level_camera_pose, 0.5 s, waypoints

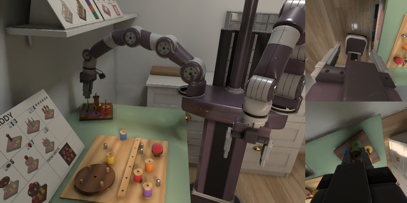R -347 479 1166, -16 99 4, 26 0 97, 30. L 298 422 558, 0 100 0, -93 0 36, 94. Base. Camera 1377, 2 41 91, 100 -4 0
R413620542484599504526500597030 L574606390500600500407500536094 B500500500

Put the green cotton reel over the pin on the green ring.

R413625542484599505526499597021
